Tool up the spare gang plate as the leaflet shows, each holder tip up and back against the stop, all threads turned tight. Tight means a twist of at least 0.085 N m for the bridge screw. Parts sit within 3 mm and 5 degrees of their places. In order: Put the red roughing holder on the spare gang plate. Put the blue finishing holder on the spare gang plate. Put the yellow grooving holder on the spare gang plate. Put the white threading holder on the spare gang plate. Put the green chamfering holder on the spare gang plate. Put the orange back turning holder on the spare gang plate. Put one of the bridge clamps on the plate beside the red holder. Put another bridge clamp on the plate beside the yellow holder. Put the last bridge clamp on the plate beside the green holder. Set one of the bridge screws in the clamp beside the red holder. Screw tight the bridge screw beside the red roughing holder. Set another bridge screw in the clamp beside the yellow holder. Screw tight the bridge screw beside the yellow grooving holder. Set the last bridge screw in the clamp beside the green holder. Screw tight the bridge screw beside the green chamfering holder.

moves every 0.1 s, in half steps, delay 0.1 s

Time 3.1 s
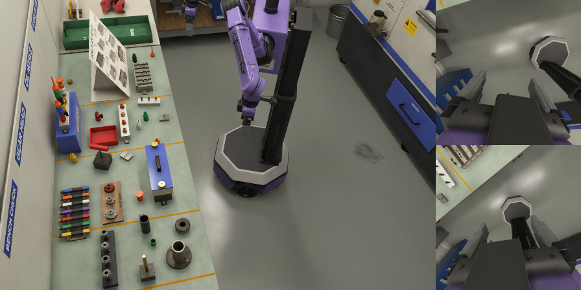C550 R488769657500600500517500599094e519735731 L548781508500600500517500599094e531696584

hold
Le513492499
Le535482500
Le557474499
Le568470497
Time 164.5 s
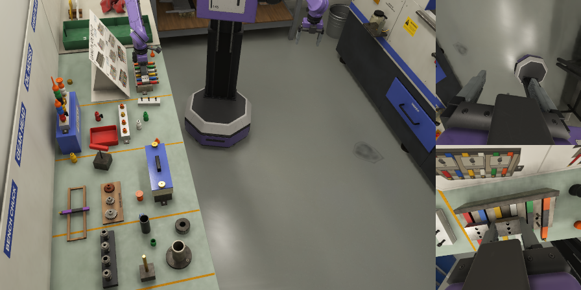C550 R425827642501600500477500597052e411736717 L635781656500600500400500509094e581692710

hold
R500500500
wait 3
R501472502e495498512
R503440501e495488519
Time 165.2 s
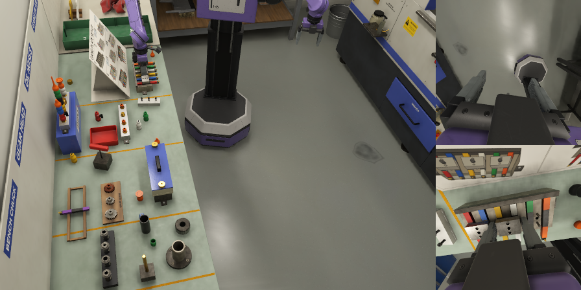C550 R425827642501600500477500597054e411736717 L635781656500600500400500509094e581692710

R504406500500498500500e496476528
R510388501500490500500e499468526
R522386501500468500500e503468521
R535392500500446500500e505472513
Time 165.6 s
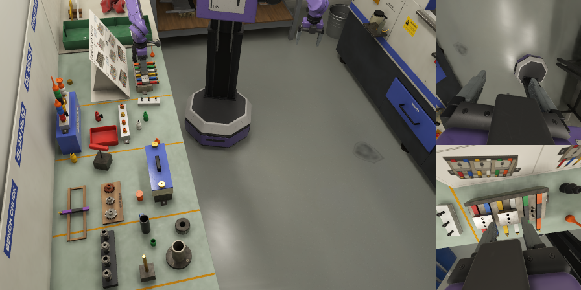C550 R426816642501600500476500597054e411733721 L635781656500600500400500509094e581692710

R551408500500428500500e509476504
R567422500501418502500e513478495
R584442502501416502500e517480485
R600456501501416502500e521480476
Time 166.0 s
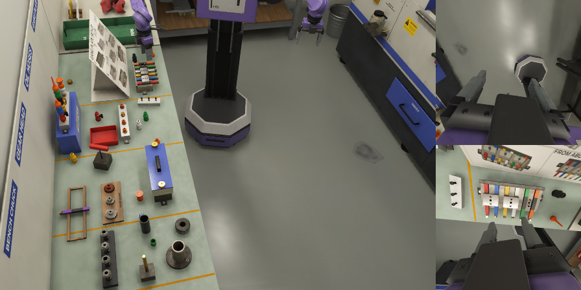C550 R433800642501600500445501584054e412729722 L635781656500600500400500509094e581692710

R614472501500416500500e525482467
R623484500500418500500e530484460
R618494500500426500500e530486457
R605498501500438500500
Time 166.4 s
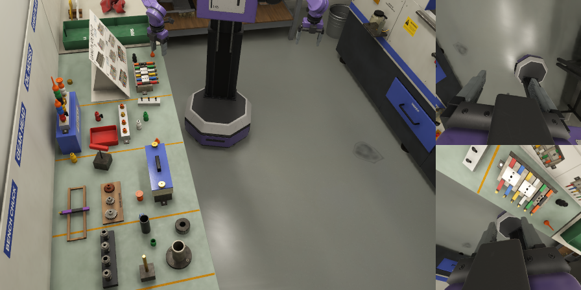C550 R450794642500600500413500550054e415726718 L635781656500600500400500509094e581692710

R573500502499458498500
hold
hold
R503500501
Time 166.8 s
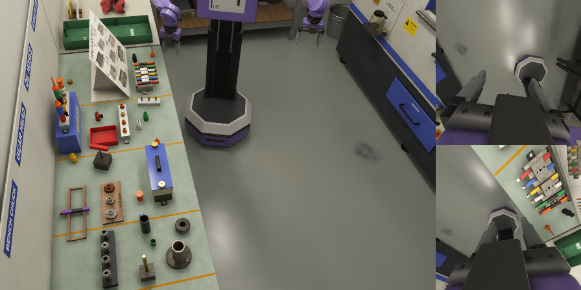C550 R463794642500600500403500524054e419724713 L635781656500600500400500509094e581691710

hold
hold
B502500499
B508500496
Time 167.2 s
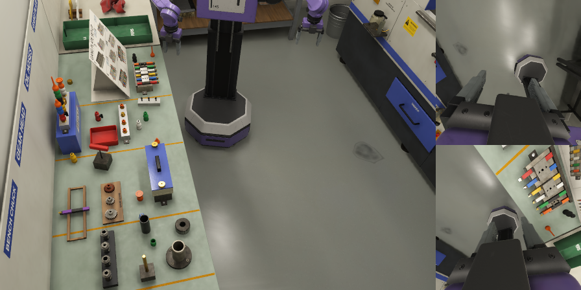C550 R464794642500600500403500523054e419725712 L635781656500600500400500509094e581691710

B516500491
B526500484
B534499478
L498502492 B542499473
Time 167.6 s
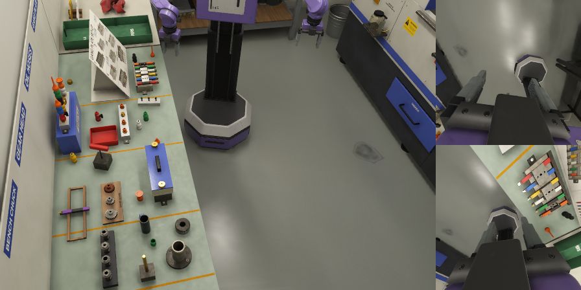C550 R462793638500600499403500525054e418725708 L633781649500600500401500511094e580691703

B549498471
B556498468
B561498465
R497502499 B565498464
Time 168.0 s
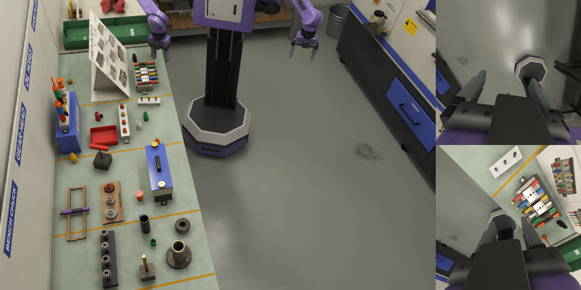C550 R449794625500600499406500533054e411725699 L620781621500600500402500519094e572691680

B569497462
L496500498 B571497461
B572497461
B572497461
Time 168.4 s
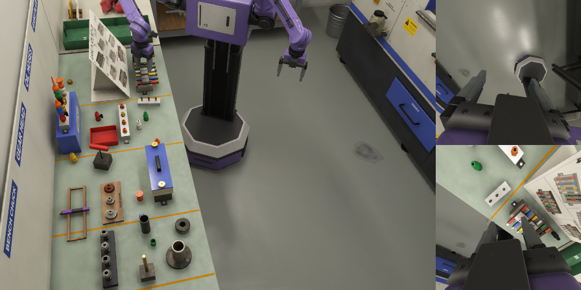C550 R430794607500600500410500543054e401725685 L600781583500600500405500530094e559691648

B572497461
B569497463
B566497466
B561498468
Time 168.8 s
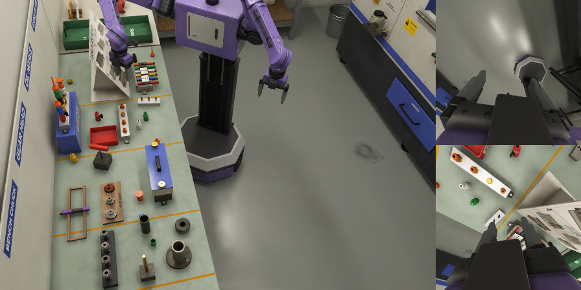C550 R409794590500600500415500553054e389725671 L575781547500600500409500541094e542691616

R501498502 B556498472
L503498505 B549498474
B542498477
B534499483
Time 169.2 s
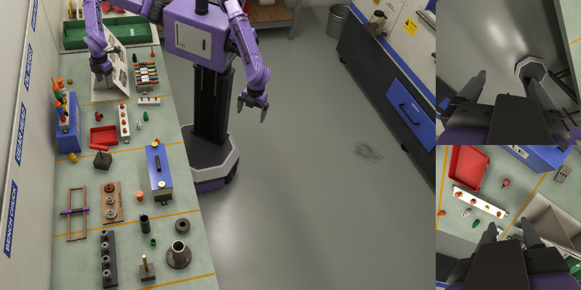C550 R390794578500600500421500561054e378725661 L551781520500600500413500549094e525691592

L505498504 B526499488
B518499492
B509499495
R504498502
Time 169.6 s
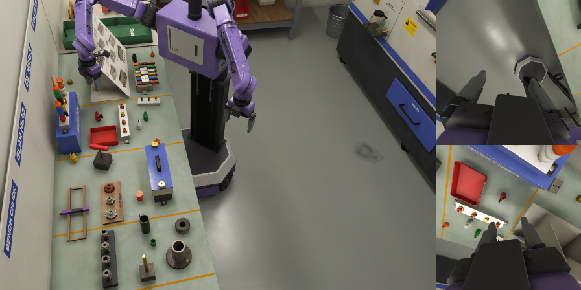C550 R381794573500600500423500564054e372725656 L540781508500600500415500553094e516691581

hold
hold
hold
hold
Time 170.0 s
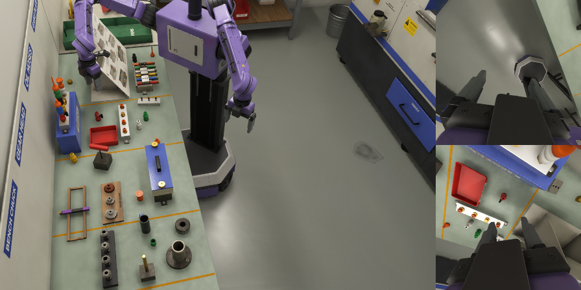C550 R381794573500600499423500564054e372725655 L540781509500600500415500553094e516691581

hold
hold
hold
Re504492500
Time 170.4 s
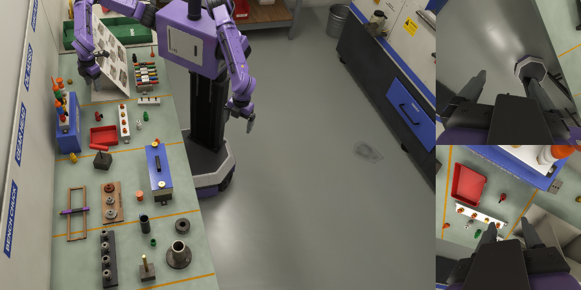C550 R380794573500600500423500564054e372725656 L539781508500600500415500553094e516691581

Re518468494
Re535442489
Re551424484
Re564418479
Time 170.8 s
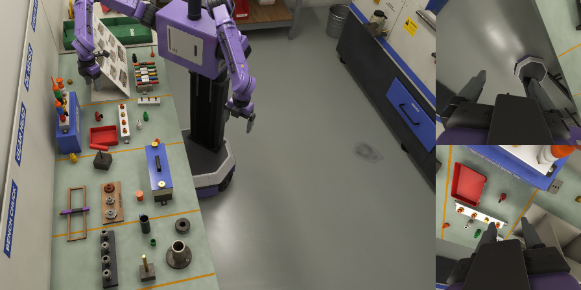C550 R381794573500600500423500564054e374721655 L539781508500600500415500553094e516691581

R500498500e573418474
Re579422468
Re583428463
Re586436461
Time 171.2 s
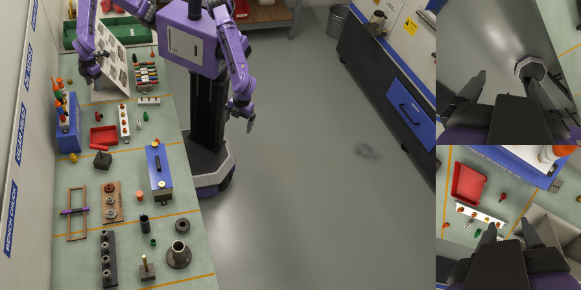C550 R381794573500600500423500564054e385708651 L540781508500600500415500553094e516691581

Re568454470
R498498501
hold
hold
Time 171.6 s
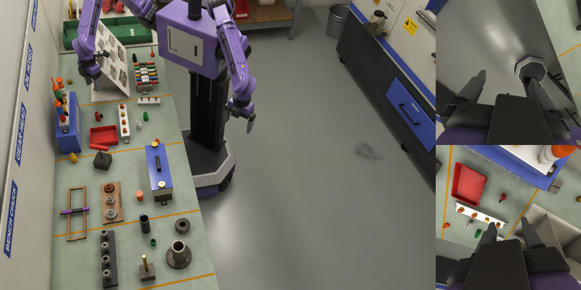C550 R381794573500600500423500564054e396700646 L540781508500600500415500553094e516691581

hold
hold
R475492512500490500508
R447482524500478500500
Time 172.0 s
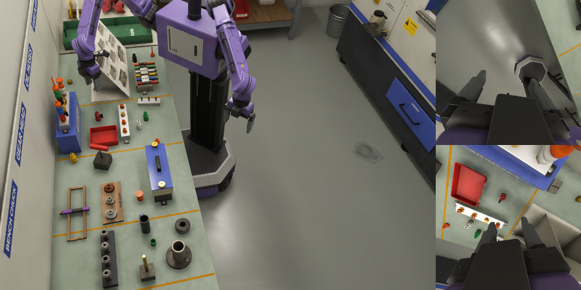C550 R380794573500600500423500564054e397699646 L539781508500600500415500553094e516691581

R415472541500464500500
R395468554500454500500
R387466561500444500500
R393470563500438500500e448538570
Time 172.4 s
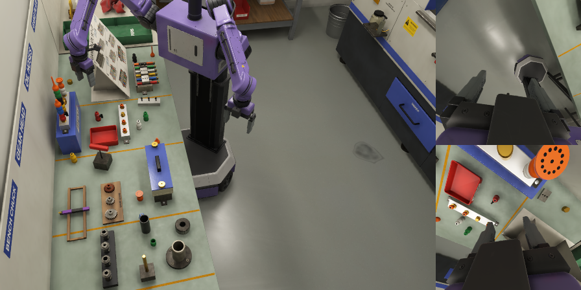C550 R370790578500600499414501551062e391701652 L540781508500600500415500553094e516691581

R408488556501434502500e449544563
R425512551501432502500e450550553
R438550545501432502500e450556541
R450582541501432502500e450562534
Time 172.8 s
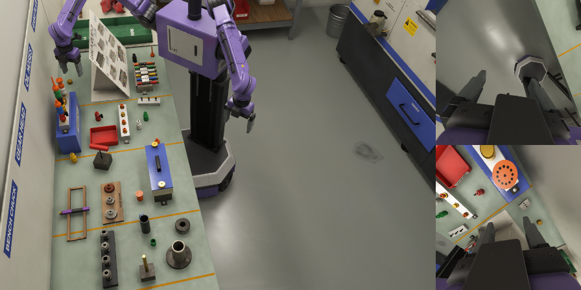C550 R354787588500600499402501519062e383708663 L540781508500600500415500553094e516691581

R461608537501438502500e451566524
R471622533501444502500e456568516
R479630528500452500500e460566507
R485630525500458500500e466564501
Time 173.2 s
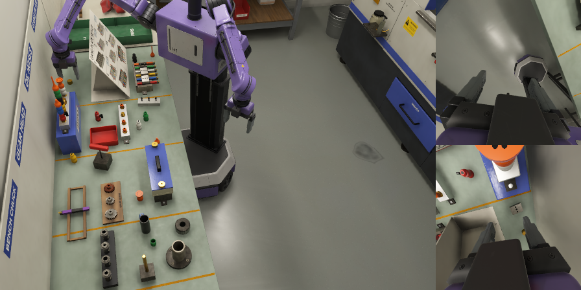C550 R347802594500600500401500483062e375718667 L539781508500600500415500553094e516691581

R488614519500470500500e473554497
R491592517
R494558510
hold
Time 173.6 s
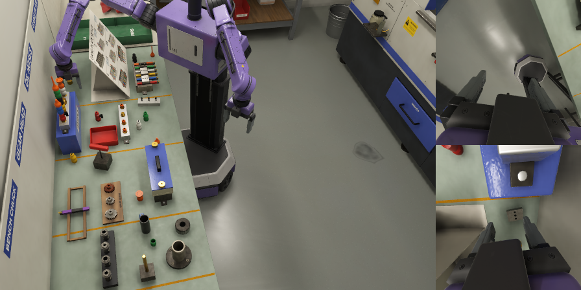C550 R345821597501600500406501465062e370727667 L539781508500600500415500553094e516692581

hold
hold
hold
hold
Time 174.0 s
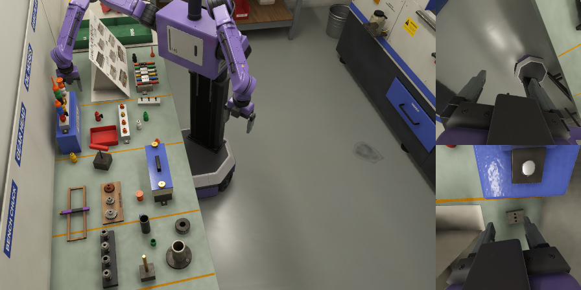C550 R345825598500600500407500464062e370729666 L540781508500600500415500553094e516692581

hold
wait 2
R488516500
R479536500
R471558503
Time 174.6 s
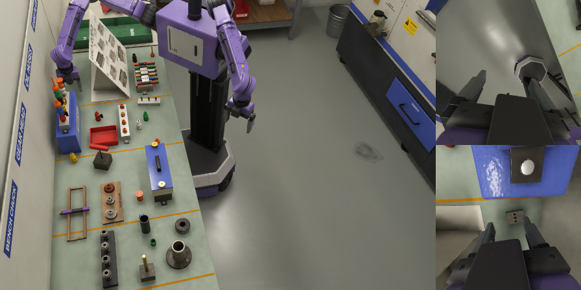C550 R344826598500600500407500464062e370729666 L540781508500600500415500553094e516692581

R471568503499500503500
R479566503
R488554500
R496534500
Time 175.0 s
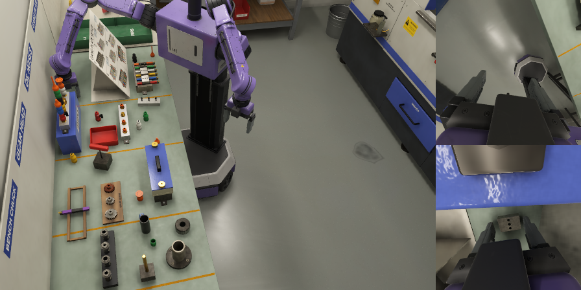C550 R340836598500600500407500464062e368733662 L539781508500600500415500553094e516692581

hold
R500506500500500500500
hold
hold
hold
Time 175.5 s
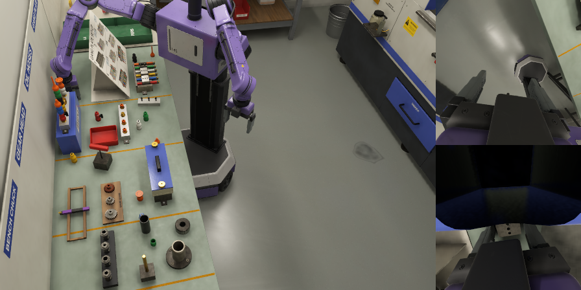C550 R340839598499600500407500464062e367735660 L539781508500600500415500553094e516692581

R500500500500500500460
R500500500500500500460
R500500500500500500460
R501500502500500500490
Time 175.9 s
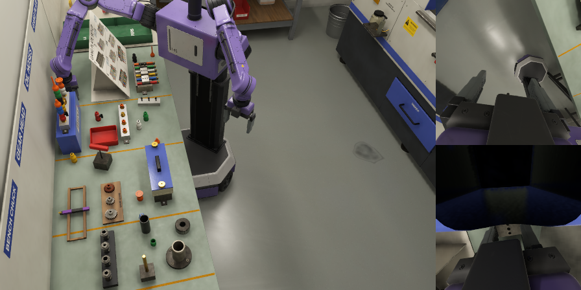C550 R340839598500600500407500464047e367735660 L539781508500600500415500553094e516692581

R501500502500500500490
R501500502500500500490
hold
R500500500
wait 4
R500468500e501492518
R500432500
R502394499500502500500
R504372500500506500500
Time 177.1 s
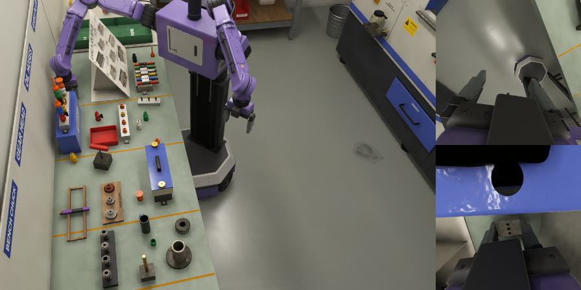C550 R339836598500600500407500464047e368734662 L539781508500600500415500553094e516691581

R507360496500516500500
R513356490500528500500e530440524
R522360482502540499500e534438510
R532366475502546499500
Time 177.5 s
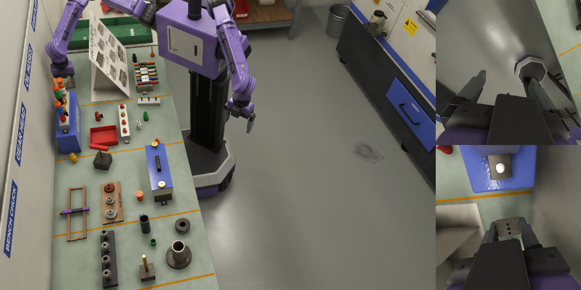C550 R340815598499600499404499471047e371726668 L539781508500600500415500553094e516691581

R544378465502548499500
R557392455500550500500
R572412444500550500500
R581430436500550500500
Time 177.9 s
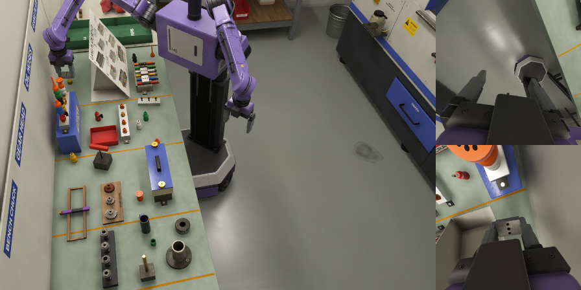C550 R346796593499600500400499496047e378715666 L539781508500600500415500553094e516692581

R589450439499550498500e548448451
R597466443499550498500e548454456
R608482455499550498500e550456464
R617494466500548500500e555456468
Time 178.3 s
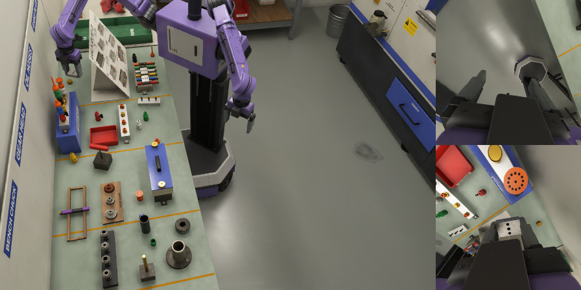C550 R359786583500600500403500524047e386706659 L539781508500600500415500553094e516691581

R628506481500548500500
R633516494500548500500
R637526505499546498500
R635534514499542498500
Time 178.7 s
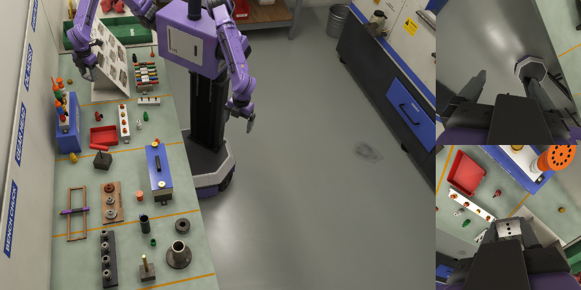C550 R379787579499600500413499549047e395698654 L539781508500600500415500553094e516691581

R626536521499536498500
R606534524500528500500e551476491
R574524519502518499500e532486495
R539514512e514494496
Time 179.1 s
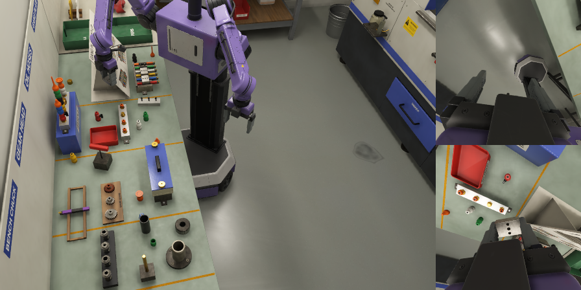C550 R399792581499600500425500566047e406692652 L540781508500600500415500553094e516691581

R515506505499504498500
hold
hold
R500498500500500500500
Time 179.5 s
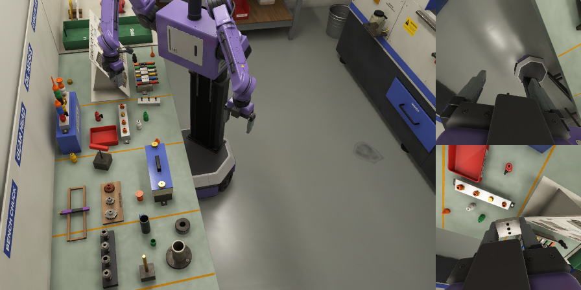C550 R404794582500600500428500569047e408692652 L539781508500600500415500553094e516691581

hold
B499500500
B494500500
B484500500
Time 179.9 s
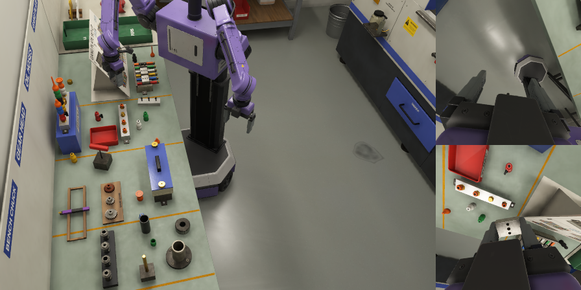C550 R404794582500600500428500569047e408692652 L540781508500600500415500553094e516691581

B471500496
B460501489
B450502486
B443502487
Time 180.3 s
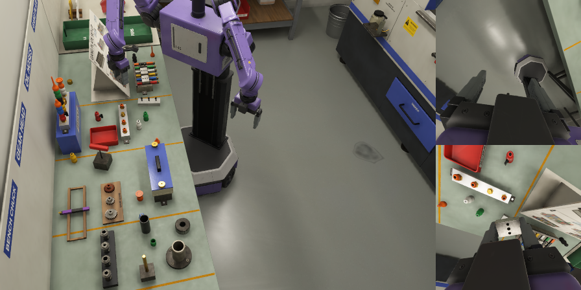C550 R411794589500600501426500568047e413692659 L548782517500600501414500551094e523691591

B437502490
B434503491
B433503492
B434503496
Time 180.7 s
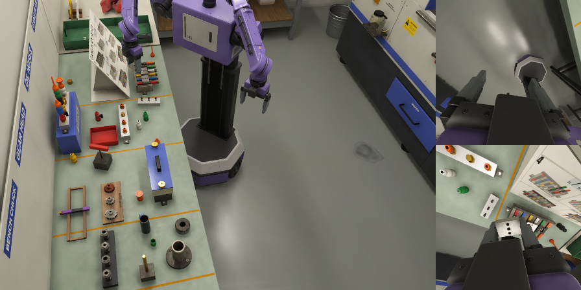C550 R423794613500600500428500569047e427692682 L559781540500600500415500552094e535691612

B438503499
B444502500
B452502501
B461502502
